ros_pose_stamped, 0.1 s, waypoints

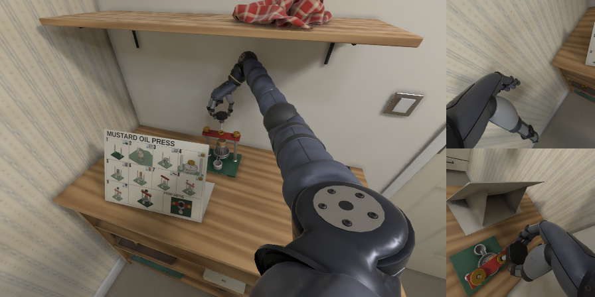R 574 -554 272, 0 1 -100, 55 84 0, 44, tips 16 16 124, 24 76 125, 6 75 125, -10 43 56, -22 42 51. L 556 252 428, 0 0 -100, -100 0 0, 96, tips 15 12 123, 21 -106 124, 4 -106 125, -13 -107 122, -28 -104 102. Base. Head -47 41. Camera 107 -62 670, 51 -55 -66, -73 -68 0
right_pose: {position: {x: 0.5740, y: -0.5535, z: 0.2717}, orientation: {x: -0.287, y: -0.958, z: -0.002, w: 0.003}}
right_gripper: {position: 0.0439}
right_thumb: {thumb_x: 0.0160, thumb_y: 0.0165, thumb_z: 0.1245}
right_index: {index_x: 0.0242, index_y: 0.0756, index_z: 0.1254}
right_middle: {middle_x: 0.0065, middle_y: 0.0752, middle_z: 0.1253}
right_ring: {ring_x: -0.0100, ring_y: 0.0429, ring_z: 0.0561}
right_little: {little_x: -0.0222, little_y: 0.0421, little_z: 0.0511}
left_pose: {position: {x: 0.5557, y: 0.2522, z: 0.4278}, orientation: {x: -0.707, y: 0.707, z: 0.000, w: 0.000}}
left_gripper: {position: 0.0960}
left_thumb: {thumb_x: 0.0151, thumb_y: 0.0120, thumb_z: 0.1231}
left_index: {index_x: 0.0211, index_y: -0.1057, index_z: 0.1242}
left_middle: {middle_x: 0.0040, middle_y: -0.1062, middle_z: 0.1253}
left_ring: {ring_x: -0.0125, ring_y: -0.1069, ring_z: 0.1215}
left_little: {little_x: -0.0281, little_y: -0.1044, little_z: 0.1022}
base: {forward: 0.0000, left: 0.0000, turn_left: 0.000}
head: {pan: -0.821, tilt: 0.716}

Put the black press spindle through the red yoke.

right_pose: {position: {x: 0.5750, y: -0.5537, z: 0.2603}, orientation: {x: -0.287, y: -0.958, z: -0.002, w: 0.004}}
right_gripper: {position: 0.0300}
right_thumb: {thumb_x: 0.0160, thumb_y: 0.0315, thumb_z: 0.1223}
right_index: {index_x: 0.0226, index_y: 0.0674, index_z: 0.1241}
right_middle: {middle_x: 0.0063, middle_y: 0.0680, middle_z: 0.1236}
right_ring: {ring_x: -0.0102, ring_y: 0.0423, ring_z: 0.0559}
right_little: {little_x: -0.0217, little_y: 0.0417, little_z: 0.0511}
left_pose: {position: {x: 0.5558, y: 0.2528, z: 0.4275}, orientation: {x: -0.707, y: 0.707, z: 0.000, w: 0.000}}
head: {pan: -0.819, tilt: 0.715}
